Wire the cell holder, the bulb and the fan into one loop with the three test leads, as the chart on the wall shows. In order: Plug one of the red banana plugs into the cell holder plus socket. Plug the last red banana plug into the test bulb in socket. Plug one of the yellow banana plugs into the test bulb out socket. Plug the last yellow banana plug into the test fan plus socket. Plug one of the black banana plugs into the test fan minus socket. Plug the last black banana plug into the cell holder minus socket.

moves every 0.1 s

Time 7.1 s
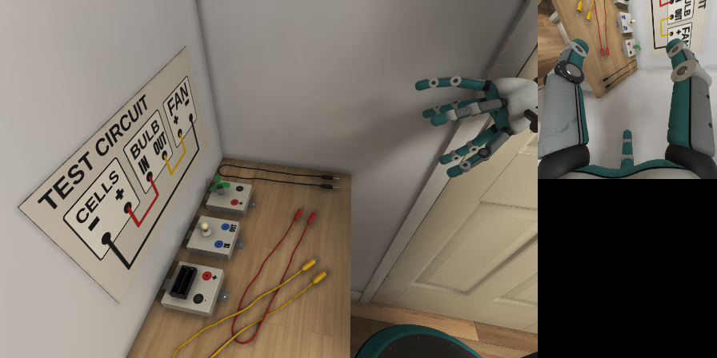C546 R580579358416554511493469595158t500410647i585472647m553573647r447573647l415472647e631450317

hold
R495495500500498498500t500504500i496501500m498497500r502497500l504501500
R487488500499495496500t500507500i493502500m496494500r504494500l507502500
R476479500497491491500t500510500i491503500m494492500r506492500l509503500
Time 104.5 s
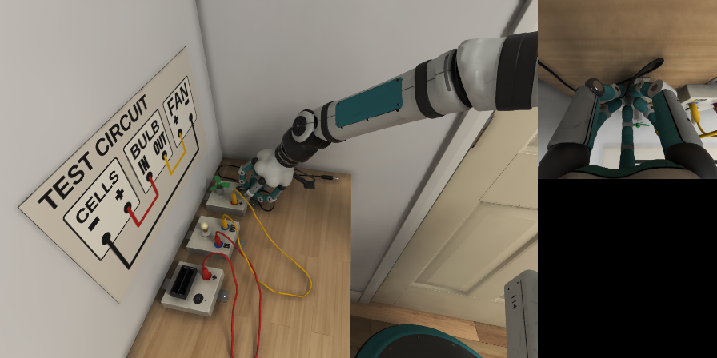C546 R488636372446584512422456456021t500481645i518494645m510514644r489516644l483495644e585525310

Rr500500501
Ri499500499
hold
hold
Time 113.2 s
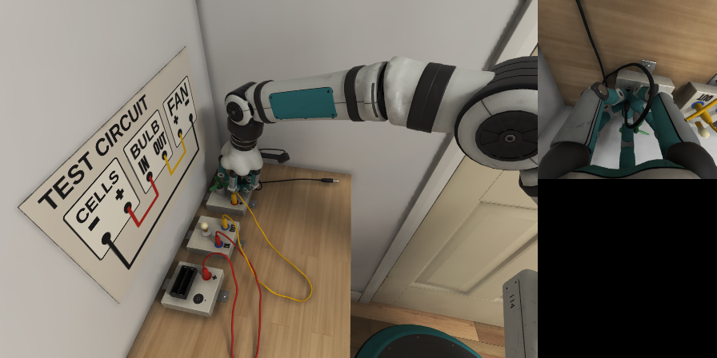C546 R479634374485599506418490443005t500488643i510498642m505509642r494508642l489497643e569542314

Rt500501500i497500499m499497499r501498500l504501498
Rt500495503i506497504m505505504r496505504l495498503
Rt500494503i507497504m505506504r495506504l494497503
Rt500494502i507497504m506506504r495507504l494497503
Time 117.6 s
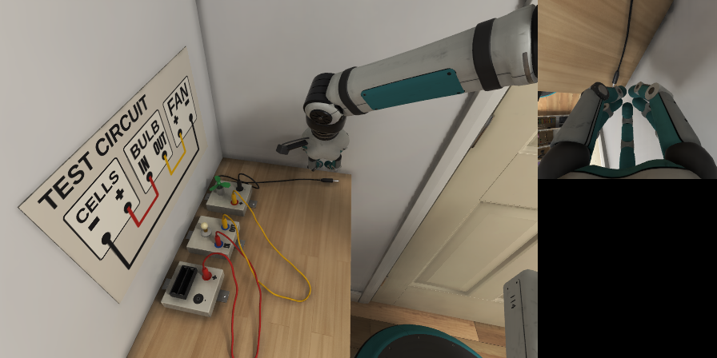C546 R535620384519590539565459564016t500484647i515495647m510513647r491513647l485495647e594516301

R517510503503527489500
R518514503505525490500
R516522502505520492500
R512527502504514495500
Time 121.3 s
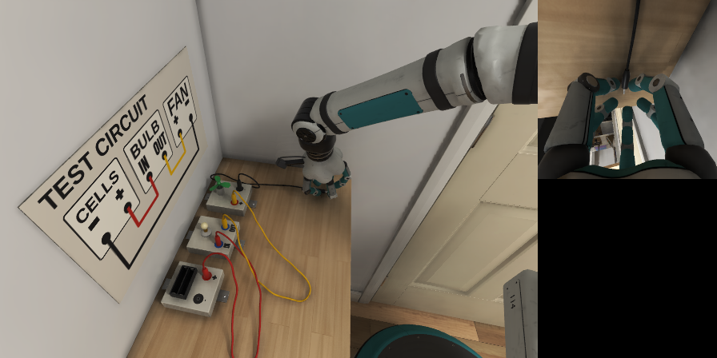C546 R538636376524596516584472547036t500469647i523487646m514519647r486520647l477492647e587523308

R498494505483497516500t500506499i502506501
R497497505487497512500
R497499504491498507500
R499500502496499504500t500501500
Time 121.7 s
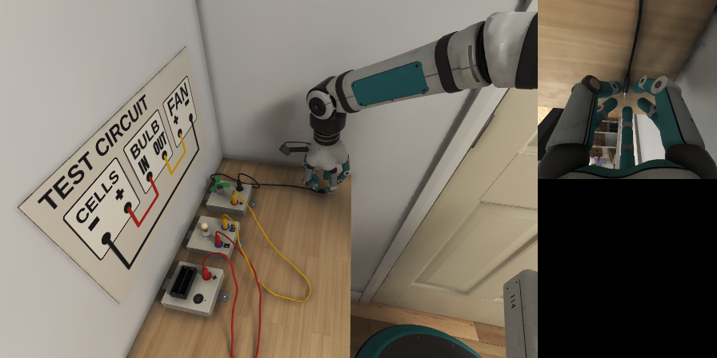C546 R536635377509600500584492553034t500474647i524492646m515520647r486520647l477492647e591523312

hold
R501499499
hold
R500501499500502500500
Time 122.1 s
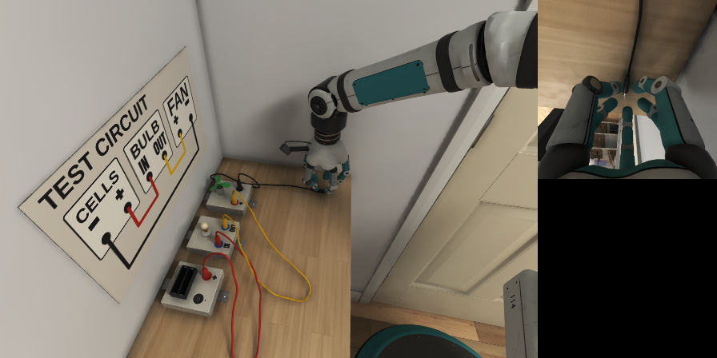C546 R536636377508600500585493553033t500475647i524492646m515520647r486520647l477492647e591523312

R498507499500508500500
R495513499500513500500
R496514499500510500500
R498510499
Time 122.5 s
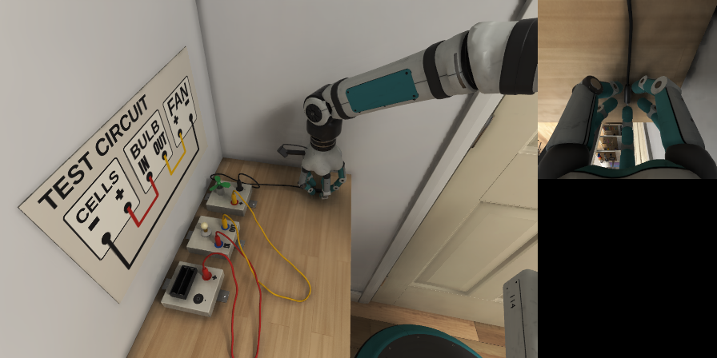C546 R534641377508600499591493541033t500475647i524492646m515520647r486520647l477492647e589525314

R501507499
R501505500
hold
Rt500502500i498501500m499499500r500499501l501501500
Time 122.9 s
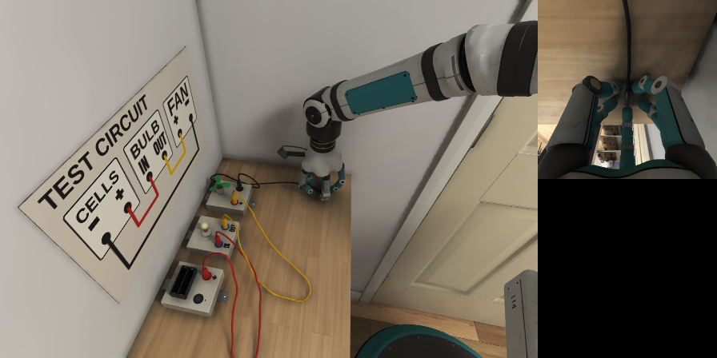C546 R534641377509600499591493541033t500475647i524492646m515520647r486520646l477492647e588526315

Rt500503499i496502499m497496498r502498500l505502498
R501505499499500499500t500507497i492503496m494492495r505494497l510503495
R501506499498500495500t500507497i491503496m493491495r506492496l511503495
R501505500499500494500
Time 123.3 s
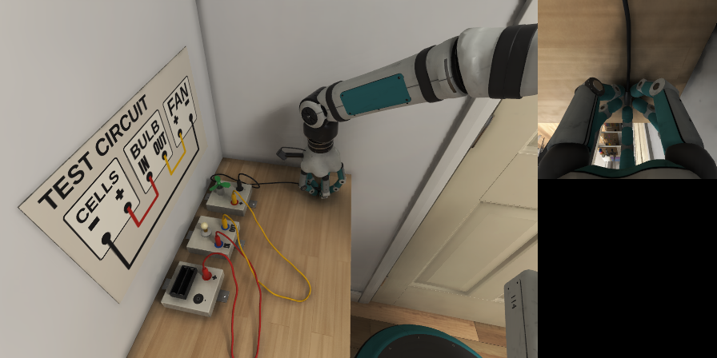C546 R534642377514599497590489541021t500481644i519494644m509512642r487518644l486495643e587527315

hold
Ri494501498l502501499
Rt500502499
Rr504495498
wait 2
R501502499t500507497i489501494m497495497r508491495l506502497
R501498499t500510495i485503491m494492494r510487492l510503494
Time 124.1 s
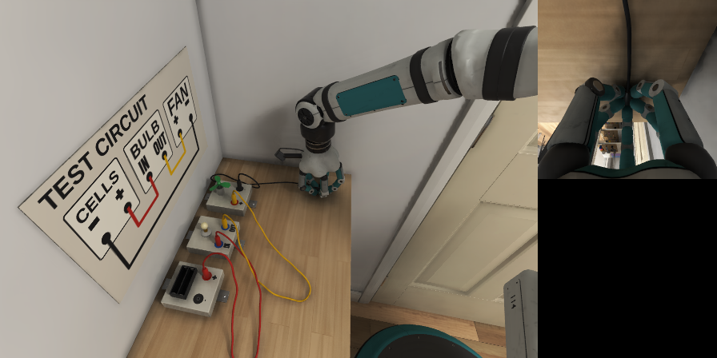C546 R534642377515599497590487541017t500482644i518495644m507510641r488516644l489496641e586528316

R502489498i484503491
R502480493r508489494l508503495
R501479477500497501500i485501492m494493495r507491495
R501485460500493500500
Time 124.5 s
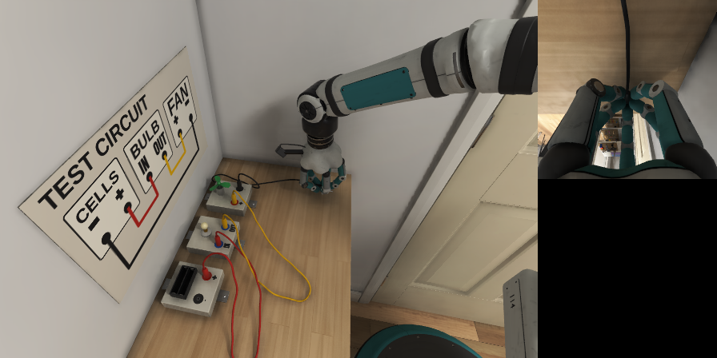C546 R534636373515599498590488543013t500483644i517497643m506509641r490513643l491496641e588524312

R502493454500486500500i485500492l508504494
R501498456499480500500
R500501460499476499500
R500501463500475499500i485499492m495492494l507503495
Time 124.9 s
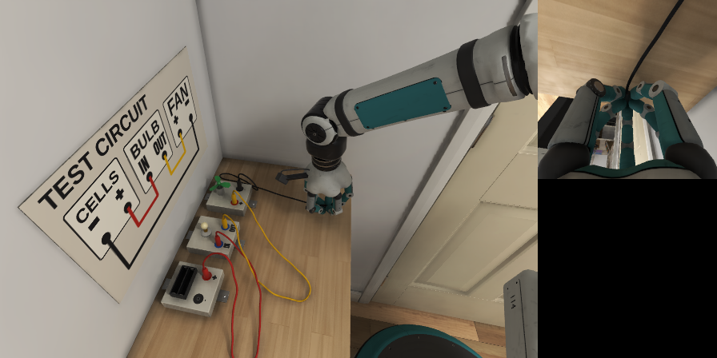C546 R535635354516599502575487565013t500483644i517497643m506508641r490513644l491497640e592517300

R498501465500474499500
R497500467500474499500
R496500469500474499500i485498493r508491493
R496500470500474499500
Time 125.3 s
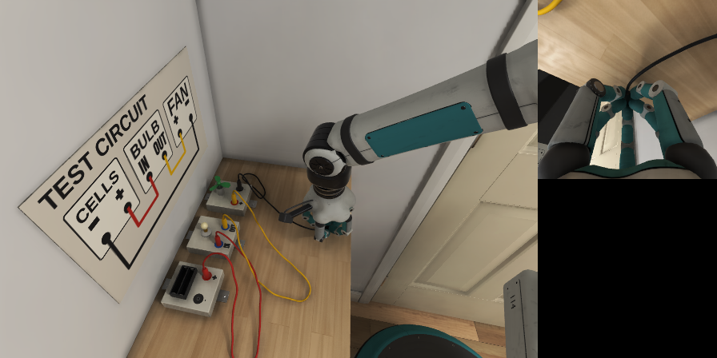C546 R533635340515598509544485588013t500483644i517496643m506508641r491513644l491497640e595513292

R495499471500474499500
R495499472500474499500
R494499474501474499500i484498491l507502496
R494499474501474499500
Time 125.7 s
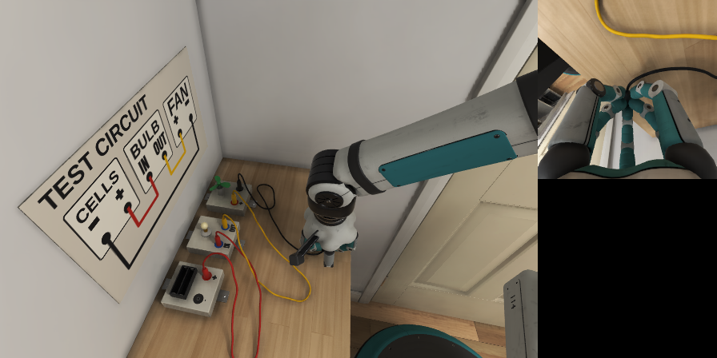C546 R531635328513598515507484598012t500483644i517496644m506508641r491513644l491497640e597511286

R493498474501474499500
R493498475501474499500
R493499475502474499500i484497492r508492493l507501496
R493498476502474500500
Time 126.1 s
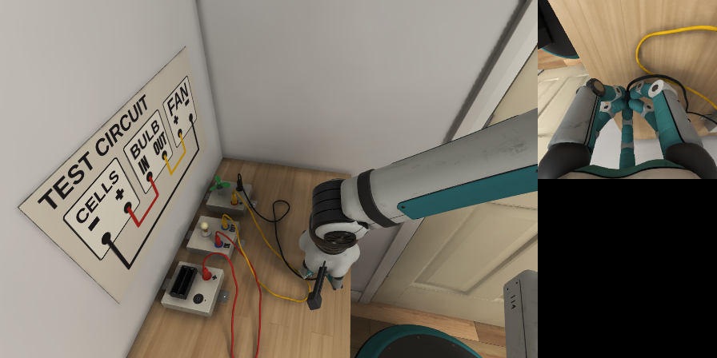C546 R527635317507597522469481593012t500483644i517496643m506508641r491513644l491497640e599510281

R493498476502474500500
R492498476503474500500
R491498476503474500500
R489497477503474501500
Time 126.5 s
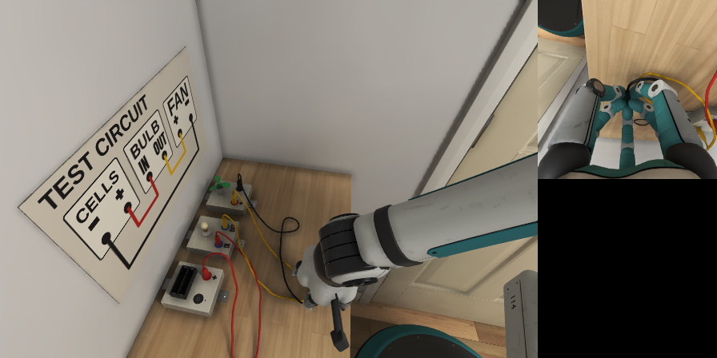C546 R523634307498596527436478573012t500483644i517495644m506507641r491513644l491497640e602509277

R488497478503474501500
R486497479503474501500t501510495i483496491m496493495
R484497481503474502500
R482497482503474502500
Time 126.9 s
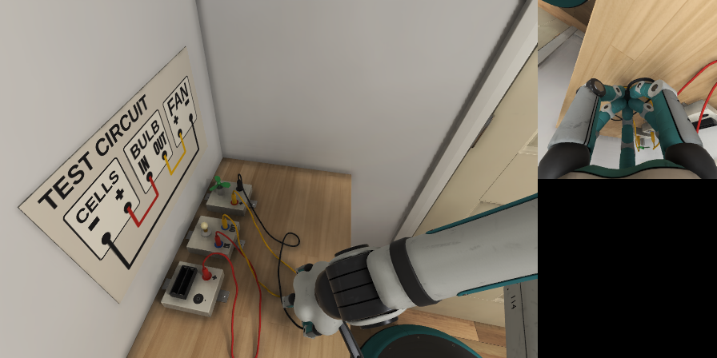C546 R517633297485595529413474542012t500482645i516495644m506507641r491513644l491496640e603508274

R479496485504474503500
R476495489504474503500
R474494495503475504500t501509495i486496493m497496497r505495496l504500498
R471494501502475504500t501508496i488496494m499498498r504497497l502499499
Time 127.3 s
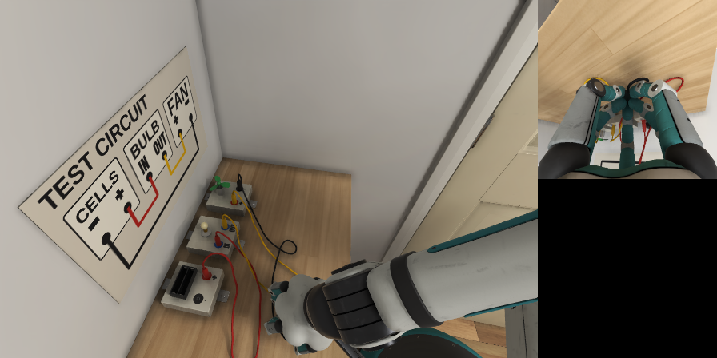C546 R506631292471592526405469505012t500482645i517495644m506507640r491513644l491496640e602508274

R469494506502475504500t501507496i489496495m499499499r503498498l501499500
R468494509502475505500t501507496
R468494511502477505500t501508496i487496494m499498499r503496497l502500500
R468495512502479505500t501509495i485497493m498496498r504494496l504501498
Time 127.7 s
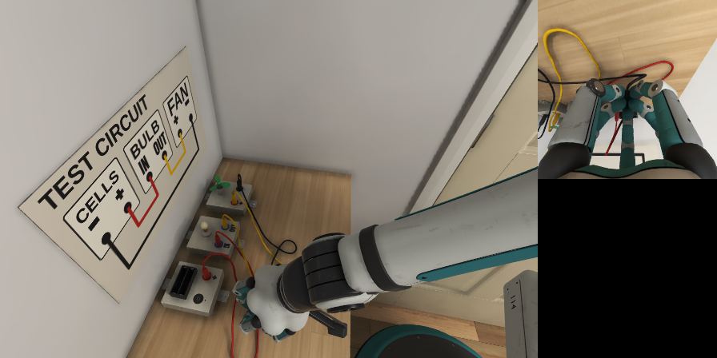C546 R491629295458589515412464471012t500482645i517495644m506507640r491513644l492496641e597510276

R467499511501485504500t501508496i487496494m499498499r503496497l502500499
R465504511501491503500i489503495m497497499r505492495l504503498
R470507509t500509496i488504494m496497498r506491494l505503497
R479507506t500508496i489503494m497497498r505492494l504503498
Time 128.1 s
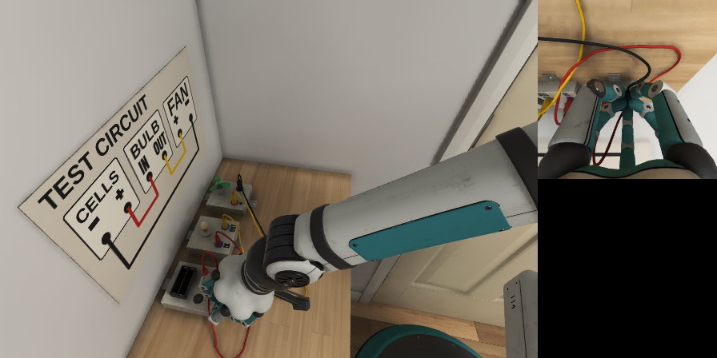C546 R476631299453588510419461457012t500483644i517497644m506507641r491513644l492496641e587515279

R490504503t500509495i487502492m496495496r507489492l506503496
R497501501t500510495i486502492m496494496r508489492l507503496
hold
Rm495493496r509488492
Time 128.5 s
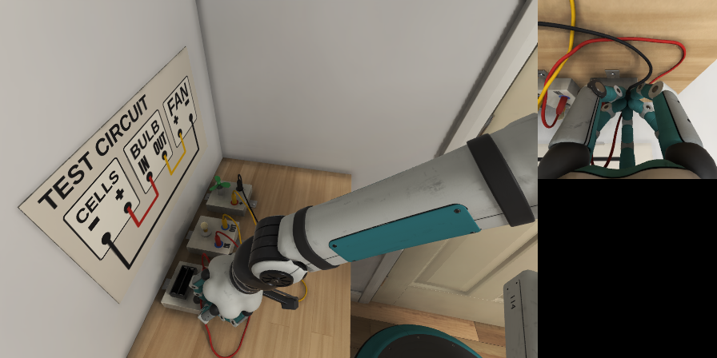C546 R473632299453588510419461457012t500484645i516498644m505508641r490513645l492497641e584516280

Rt500510495i485502492m495493495r509488491l508504495
Rm495492495r509487491l509504495
R502499501t500511494i484502492m494492494r510487490l509504494
Rm494491494r510486490l510504494
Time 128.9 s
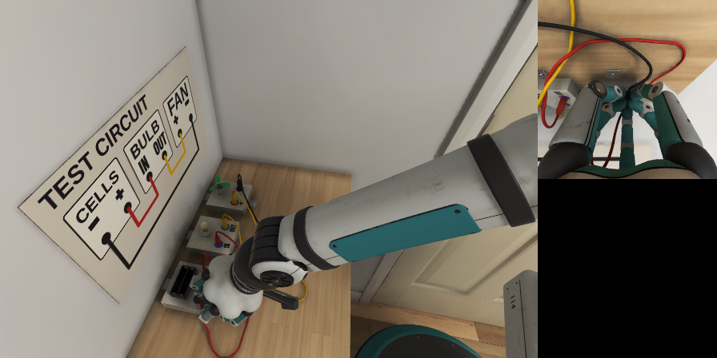C546 R473632299453588510419461457011t500484645i516499644m505508641r490513645l492497642e584516280

R502499501t500512493i483502491l510504493
hold
hold
R501499501
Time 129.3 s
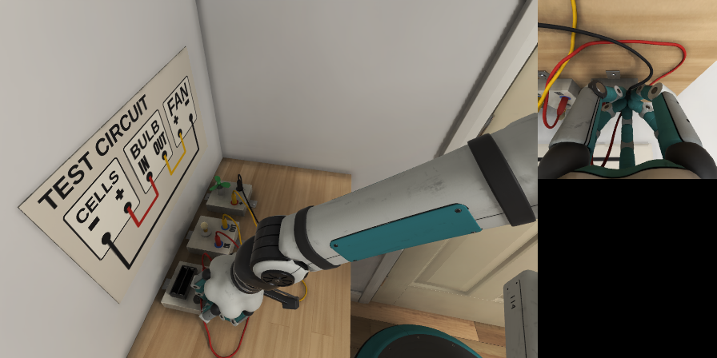C546 R474632299453588510419461457011t500484645i515499644m505507642r490513645l492497642e584516280

R501503501t500509496i488500494m496494496r508490492l507503496
R501507500t500507497i491498496m498497498r506492494l504502498
R501509500t500505498i493498498m500499500r505494496l501501500
R502508500t500505498i494497498r504495496l500501500
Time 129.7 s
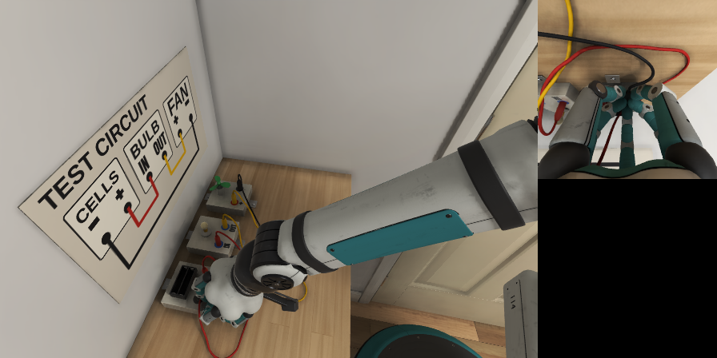C546 R473635299452587510419460457012t500483646i516499645m505508642r490513645l492497642e582517280

R502507500500500501500t500504498i495497498m501500501r503496497l499500501
R502510500501500503500i495497499m501500501r503496498
R503512501501500504500t500503499i496497499m501501501r502497498l499499502
R503514501501500503500t500502499
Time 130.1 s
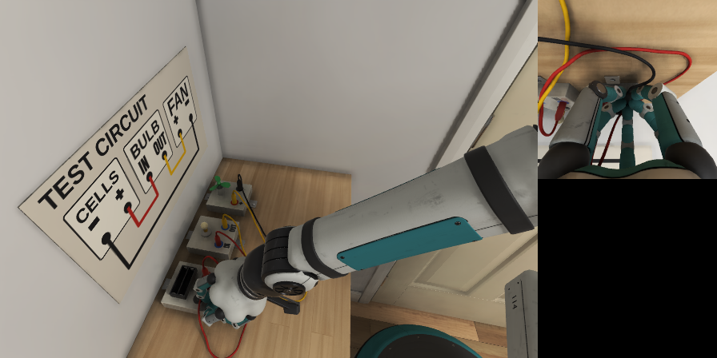C546 R474636299447584511421456456013t500484645i516500645m506509643r490515645l490497643e583517280

R502514501500500501500r502497499l499499501
Ri497496499m502500501
R502512501
hold
Rt500501500m503500502
Ri498497500
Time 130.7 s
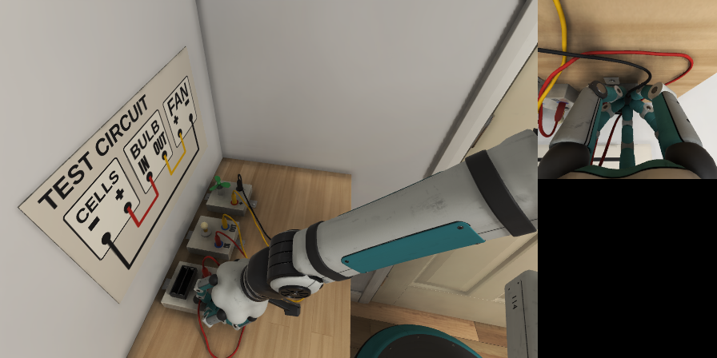C546 R473636299445583511423454456015t500484646i516498645m506511644r489515645l488496644e583517280

Rt500503499i496498499m501499500r503495499l502501499
R502511501t500504498i495498498m499497498r504494498l503501498
R502509501m498497498
R502507501l503501499
R502504501
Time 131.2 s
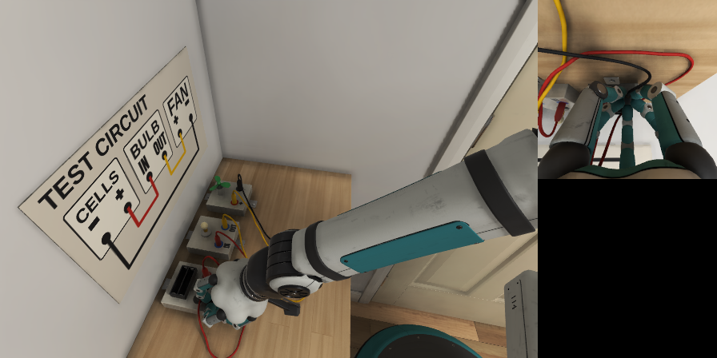C546 R473636299445583511422455456015t500484646i516497645m507510644r489515644l489496644e583517280

R502502501499500497500
R502499501499500495500i494499498
R503497501498500492500t500504498i493500497m497496498r505493497l504502498
R504495500498500489500t500505497i492500496m496495497r505492496l506502497
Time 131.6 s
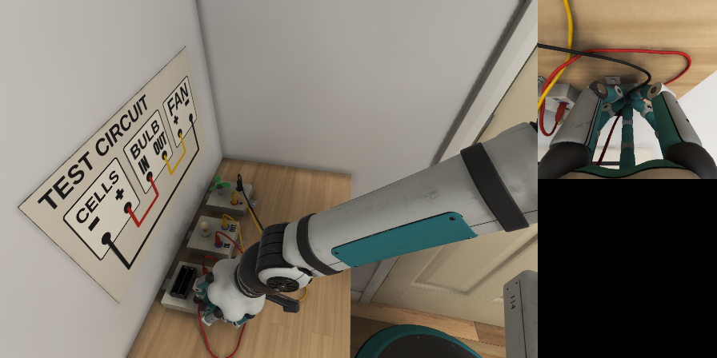C546 R474635300452587510419460457014t500484645i516497645m507510644r490514645l489496644e583517280

R508494499497500488500t500506497i491500496m496494496r506491495l507503496
R511493498497500487500t500507496i490501495m495493495r506491494l508503495
R513494498496500484500t500508496i489501495m495493495r507490494l509503495
R513496497496500482500t500508496i488502494m494492495r507489493l510504494
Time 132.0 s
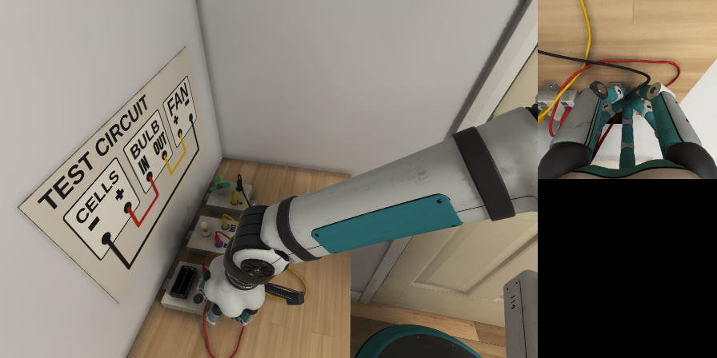C546 R479633299472596506412477459012t500486645i514497644m507509644r491513645l490496644e582518280

R510500498496500482500t500509495i487502493m493491493r508488492l511504493
R505503499496500483500t500509495i486502492m493490493r509488491l512505492
R499503501497500489500t500510494i485503491m492489492r510487490l513505491
R493502502499500497500t500511494r510486490
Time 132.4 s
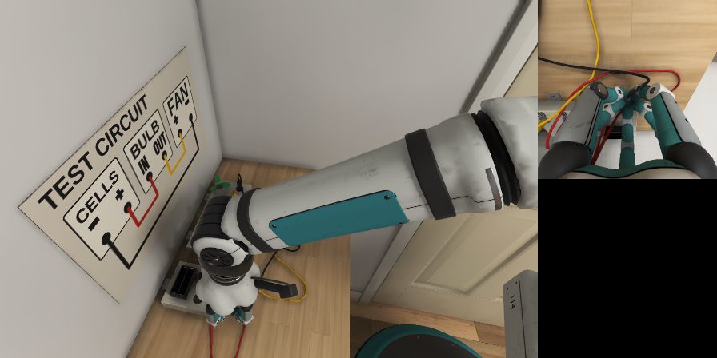C546 R480635298492600502409493459011t500486645i514497644m507509643r491513645l490496644e574523282

R491499503501500506500
R489497503503500512500
R488495503503500513500
R487494503502499511500
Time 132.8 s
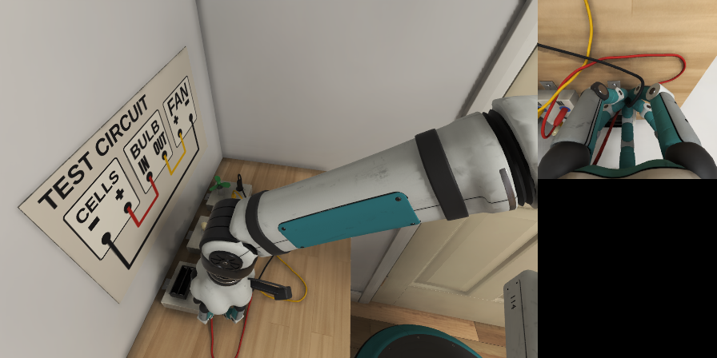C546 R474634299477597505411481459005t500488644i513498644m507509643r495507642l490496643e576522282

R487496504502500508500
R489498504502500506500
R493499502501500504500
R498498501
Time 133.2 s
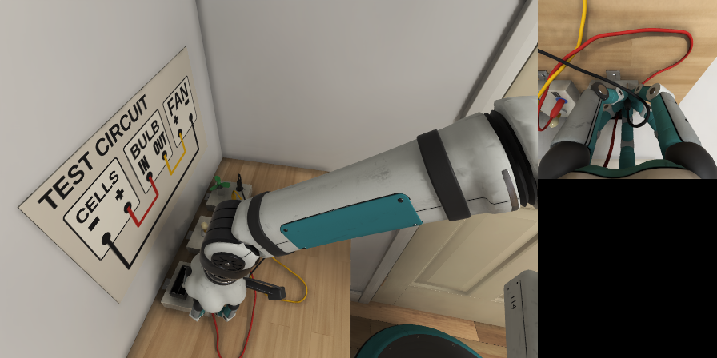C546 R471633300471596506412476458006t500488644i513498643m507509644r494508643l490496643e576522282

R501495500m491488491l513505492
R504492500
R504486500500500500500
R502481500500500499500
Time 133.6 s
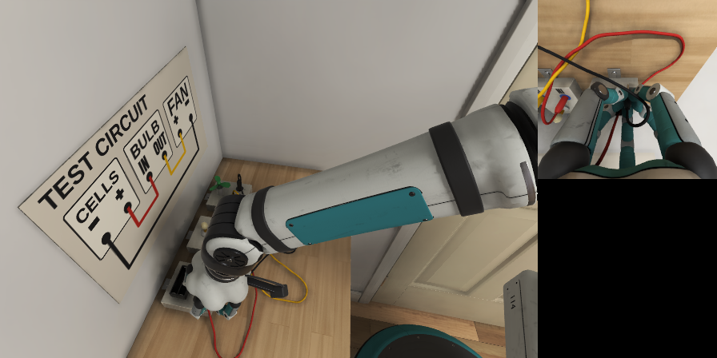C546 R472629300471596506412476458006t500488644i512498643m506509644r494508643l490496644e578520281

R497481501499500497500
R492485502499500496500t500507496i489501494m494490493r505493495l511504493
R487492504499500495500t500505497i491500496m495493495r504496496l508503495
R485496504498500494500
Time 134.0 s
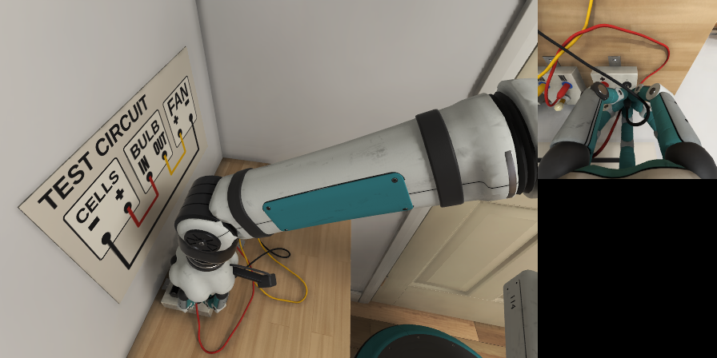C546 R468624301478597505411482458006t500487644i513498644m506509644r494508643l490496644e575522282

R487500504498500491500t500506497
R489502503498500490500r504495497
R494502502498500494500
R499500501499500498500
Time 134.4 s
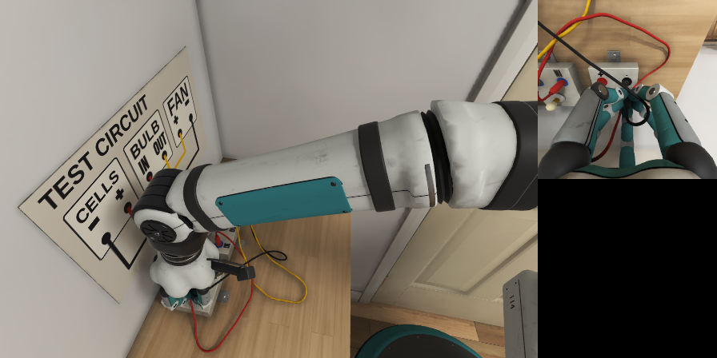C546 R463625302488599502409490459006t500487645i513498644m506509644r494508643l490496644e566530283

hold
hold
hold
R503502500501500501500
